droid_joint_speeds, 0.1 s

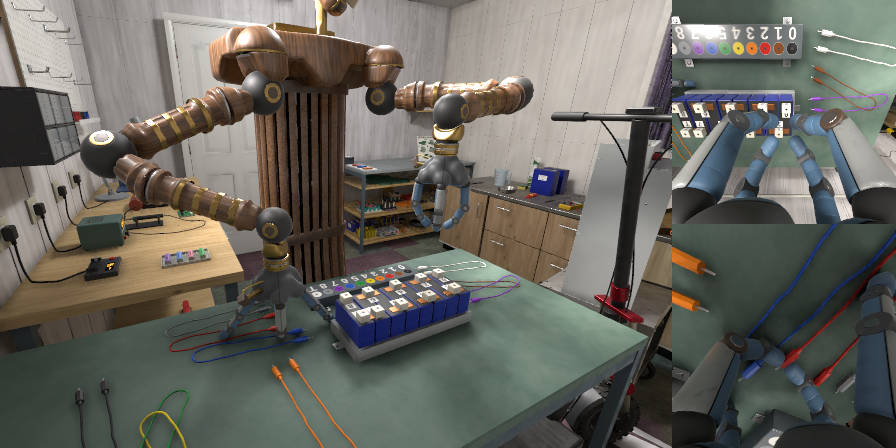R joints 84 74 -125 124 55 -73 -108, 437 -383 1, 0 0 -100, -93 36 -1, 6, tips 0 -13 162, 137 0 165, 0 13 162, -137 0 165. L joints 32 92 -97 118 88 -83 33, 556 37 247, 0 0 -100, -61 80 0, 30, tips 0 25 179, 25 0 179, 0 -25 179, -25 0 179. Torso joints 439. Base. Camera 1086 -664 529, -78 54 -33, 57 82 1

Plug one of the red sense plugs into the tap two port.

[0.00, 0.00, 0.00, 0.00, 0.00, 0.00, 0.00, 1.00, 0.000, 0.000, 0.000, 0.000, 0.000, 0.000, 0.000, 0.000, 0.000, 0.000, 0.000, 0.000, 0.00, 0.00, 0.00, 0.00, 0.00, 0.00, 0.00, 0.85, 0.000, 0.000, 0.000, 0.000, 0.000, 0.000, 0.000, 0.000, 0.000, 0.000, 0.000, 0.000, 0.000, 0.000, 0.000, 0.00]
